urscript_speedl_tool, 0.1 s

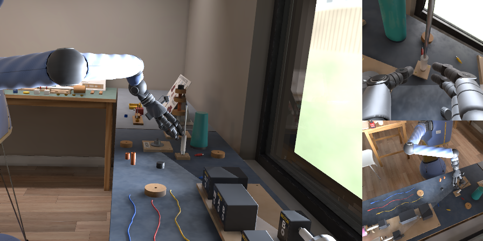R 3 426 1585, 65 76 8, 40 -26 -88, 43, tips 0 -33 177, 15 32 178, -15 32 178. Base. Camera 529, 2 22 97, 100 -7 0

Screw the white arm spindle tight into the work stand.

speedl(in_tool([0.030, -0.002, 0.092, 0.00, 0.00, 0.00]), a=5)
rq_move(198)
set_thumb([0.000, 0.012, 0.000])
set_index([0.000, -0.013, 0.000])
set_middle([0.000, 0.000, 0.000])
set_base([0.000, 0.000, 0.00])
